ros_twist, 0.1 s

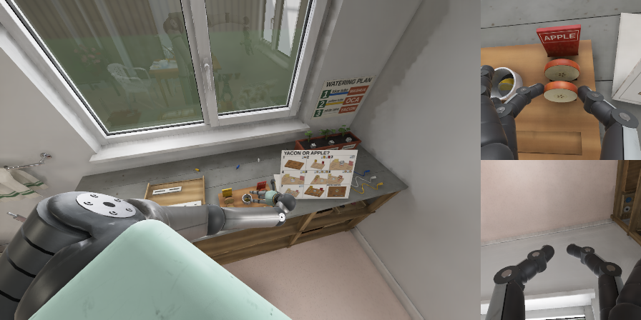R 430 -574 1114, 8 -12 -99, 79 61 -1, 16, tips 0 -18 145, 23 102 129, 0 15 146, -23 102 129. L 613 169 840, 40 51 -76, 65 -75 -16, 43, tips 0 31 145, 23 -87 140, 0 -29 147, -23 -89 140. Base. Head 31 46. Camera 124 39 1637, 59 36 -72, 52 -85 0

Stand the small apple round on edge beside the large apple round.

right_twist: {linear: {x: 0.000, y: 0.000, z: 0.000}, angular: {x: 0.00, y: 0.00, z: 0.00}}
right_gripper: {position: 0.016}
right_thumb: {thumb_x: 0.000, thumb_y: 0.000, thumb_z: 0.000}
right_index: {index_x: 0.000, index_y: 0.000, index_z: 0.000}
right_middle: {middle_x: 0.000, middle_y: 0.000, middle_z: 0.000}
right_ring: {ring_x: 0.000, ring_y: 0.000, ring_z: 0.000}
left_twist: {linear: {x: -0.015, y: -0.015, z: -0.008}, angular: {x: 0.44, y: -0.42, z: 0.03}}
left_gripper: {position: 0.028}
left_thumb: {thumb_x: 0.000, thumb_y: 0.000, thumb_z: 0.000}
left_index: {index_x: 0.000, index_y: 0.000, index_z: 0.000}
left_middle: {middle_x: 0.000, middle_y: 0.000, middle_z: 0.000}
left_ring: {ring_x: 0.000, ring_y: 0.000, ring_z: 0.000}
cmd_vel: {linear: {x: 0.000, y: 0.000}, angular: {z: 0.00}}
head: {pan: 0.00, tilt: 0.00}
